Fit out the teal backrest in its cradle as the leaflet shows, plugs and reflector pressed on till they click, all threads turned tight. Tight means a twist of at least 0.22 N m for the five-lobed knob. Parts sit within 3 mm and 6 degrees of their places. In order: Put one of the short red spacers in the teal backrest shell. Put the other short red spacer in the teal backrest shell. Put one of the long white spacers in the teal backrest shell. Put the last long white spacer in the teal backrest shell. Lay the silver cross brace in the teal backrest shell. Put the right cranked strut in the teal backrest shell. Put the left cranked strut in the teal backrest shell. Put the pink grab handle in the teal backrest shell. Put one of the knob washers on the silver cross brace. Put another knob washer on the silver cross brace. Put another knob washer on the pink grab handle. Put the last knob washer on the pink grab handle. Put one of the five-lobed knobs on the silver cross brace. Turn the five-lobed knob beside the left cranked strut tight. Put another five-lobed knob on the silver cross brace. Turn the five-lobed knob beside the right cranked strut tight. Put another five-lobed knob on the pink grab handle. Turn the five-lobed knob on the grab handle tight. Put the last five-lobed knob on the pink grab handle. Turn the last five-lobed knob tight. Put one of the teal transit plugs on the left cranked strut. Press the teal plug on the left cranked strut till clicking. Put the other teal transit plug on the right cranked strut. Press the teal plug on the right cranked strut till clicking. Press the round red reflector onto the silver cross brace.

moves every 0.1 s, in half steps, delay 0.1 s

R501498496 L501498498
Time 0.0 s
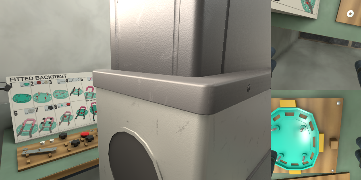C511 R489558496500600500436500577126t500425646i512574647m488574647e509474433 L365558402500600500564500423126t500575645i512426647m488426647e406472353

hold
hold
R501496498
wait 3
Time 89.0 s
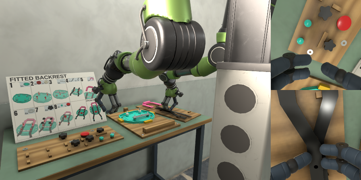C511 R555583508489599492423486438012t500485630i512514631m488514631e595499434 L470561431495600504418494557014t500516630i512485630m488485630e518495339

R454420455506502492500
R420434425507504490500
R392460400510504485500
R381482391510504485500
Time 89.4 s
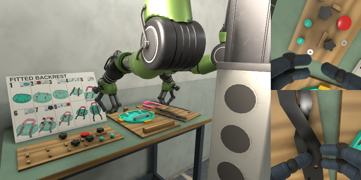C511 R544571498494600496421493439012t500485630i512514631m488514631e596499432 L470561431495600504418494557014t500516630i512485630m488485630e518495339

R381494393510504485500
R392500400508504485500
R417512424507504488500
R445524447
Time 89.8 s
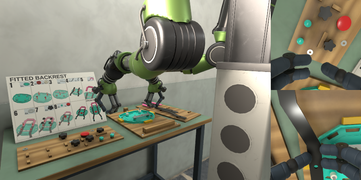C511 R526571482503600503419504441012t500485630i512514631m488514631e587499434 L470561431495600504418494557014t500516630i512485630m488485630e518495339

R473522472
R490512488500500500500m500492497
hold
hold
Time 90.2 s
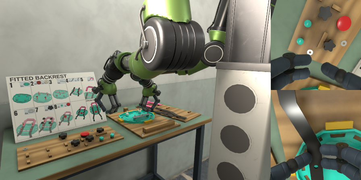C511 R522574478505600503419506441012t500485630i512514631m488514631e583498435 L470561431495600504418494557014t500516630i512485630m488485630e518495339

hold
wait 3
R501500498
R501504496500502500500
R501506498
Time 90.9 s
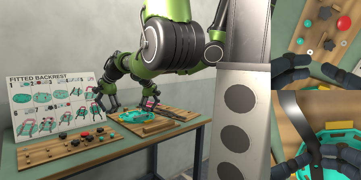C511 R522574478504600503419506441012t500485630i512514631m488514631e583498435 L470561431495600504418494557014t500516630i512485630m488485630e518495339

R501508498
R502510499
R501510498
R502510499
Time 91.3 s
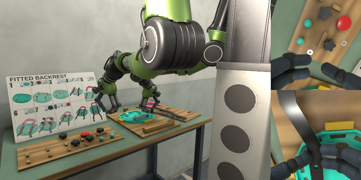C511 R522576478505600503419506442012t500485630i512514631m488514631e583498435 L470561431495600504418494557014t500516630i512485630m488485630e518495339

R501510498
R502510499
R502512499
R502510499
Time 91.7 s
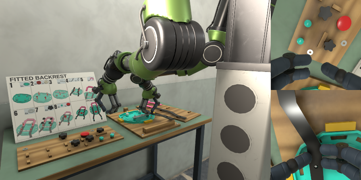C511 R522578478505600503419506442012t500485630i512514631m488514631e582498436 L470561431495600504418494557014t500516630i512485630m488485630e518495339

R502510499
R501506498
hold
hold
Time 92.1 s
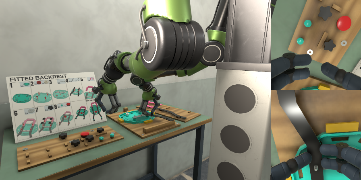C511 R522580478504600503419506442012t500485630i512514631m488514631e581498436 L470561431495600504418494557014t500516630i512485630m488485630e518495339

hold
Rt500508495i500493496m500494498
Rt500503498i500498499m500498499
R502500499t500499500i500501500m500501500
Rt500498500i500502500m500502500
Rt500496500i500504500m500504500
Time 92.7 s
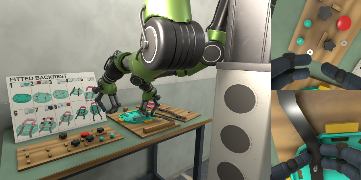C511 R522580478504600503419506442012t500485630i512515631m488514631e581498436 L470561431495600504418494557014t500516630i512485630m488485630e518495339

Rt500494500i500505500m500505500
hold
hold
R504494501
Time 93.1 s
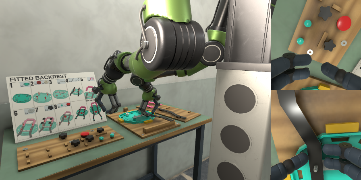C511 R522580478505600503419506442023t500479630i512519631m488519631e581498436 L470561431495600504418494557014t500516630i512485630m488485630e518495339

R512470507500498500500
R527446521
R558448550500494500500
R589464578500490500500
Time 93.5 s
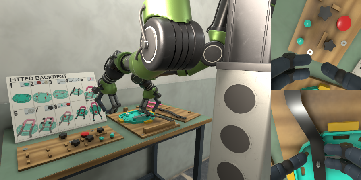C511 R525573481504600503420505441024t500479630i512520631m488520631e586498435 L470561431495600504418494557014t500516630i512485630m488485630e518495339

R614486598500488500500
R620496605502486499500
R616504599502488499500
R604510591502488499500
